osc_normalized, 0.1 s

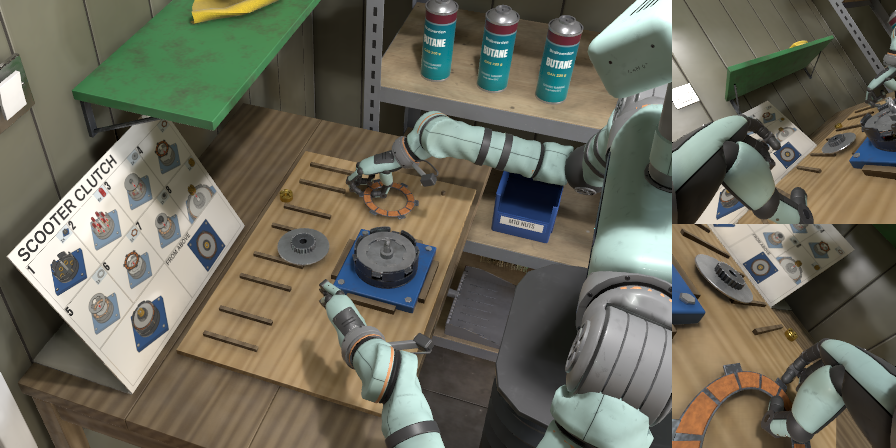R 512 -332 25, 21 6 -98, 94 26 22, 11, tips 14 23 91, 14 55 93, 6 37 54. L 430 51 116, 36 -54 -76, -72 36 -60, 33, tips 13 -8 92, 13 -70 92, 6 -37 62. Base. Camera 155 795 1043, 26 -69 -68, -94 -35 0

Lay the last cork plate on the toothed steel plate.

[0.057, -0.026, 0.001, -0.002, -0.007, -0.046, 1.00, 0.000, 0.000, 0.000, 0.000, 0.000, 0.000, 0.000, 0.000, 0.000, 0.000, 0.000, 0.000, 0.000, 0.000, 0.000, 0.18, 0.000, 0.000, 0.000, 0.000, 0.000, 0.000, 0.000, 0.000, 0.000, 0.000, 0.000, 0.000]
